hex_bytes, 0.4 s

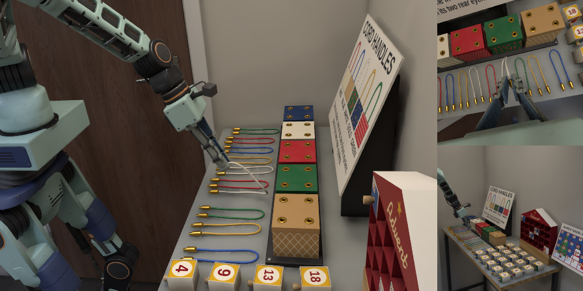R -40 456 817, 44 90 -7, -15 0 -99, 10. Base. Camera 584, -5 45 89, 99 11 0

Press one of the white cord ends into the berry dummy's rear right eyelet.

B698CE8897E5CEF827FFF800800800
